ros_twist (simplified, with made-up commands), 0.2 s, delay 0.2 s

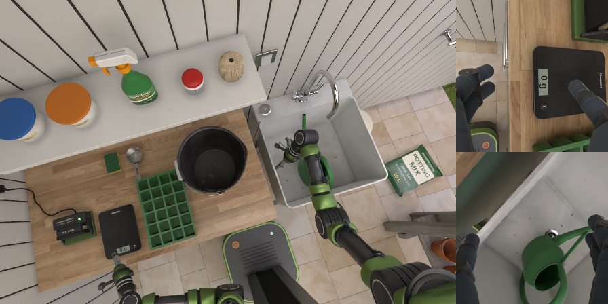R 569 -223 35, 24 2 -97, 75 -64 17, 126, tips 0 -75 146, 12 74 147, -12 74 147. L 294 631 123, 27 47 -84, 96 -10 26, 91, tips 0 54 146, 12 -53 147, -12 -53 147. Camera 368 118 1307, 22 -6 -97, -29 -96 0

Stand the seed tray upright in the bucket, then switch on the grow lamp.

right_twist: {linear: {x: 0.000, y: 0.000, z: 0.000}, angular: {x: 0.00, y: 0.00, z: 0.00}}
right_gripper: {position: 0.126}
right_thumb: {thumb_x: 0.000, thumb_y: 0.000, thumb_z: 0.000}
right_index: {index_x: 0.000, index_y: 0.000, index_z: 0.000}
right_middle: {middle_x: 0.000, middle_y: 0.000, middle_z: 0.000}
left_twist: {linear: {x: -0.011, y: -0.070, z: 0.015}, angular: {x: 0.37, y: 0.21, z: -0.60}}
left_gripper: {position: 0.059}
left_thumb: {thumb_x: 0.000, thumb_y: -0.032, thumb_z: 0.000}
left_index: {index_x: 0.000, index_y: 0.031, index_z: 0.000}
left_middle: {middle_x: 0.000, middle_y: 0.031, middle_z: 0.000}
